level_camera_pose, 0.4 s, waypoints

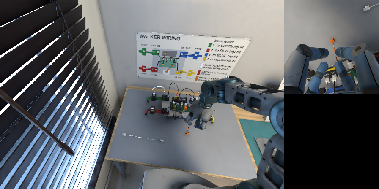R 285 642 371, 0 100 0, -27 0 96, 25, tips 0 -22 157, 24 0 158, 0 22 158, -24 0 158. Base. Camera 807, 0 75 66, 100 0 0
R571661343500600500473500596025t500500500i500500500m500500500r500500500 B500500500

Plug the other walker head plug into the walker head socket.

R571667343499600497468503595025
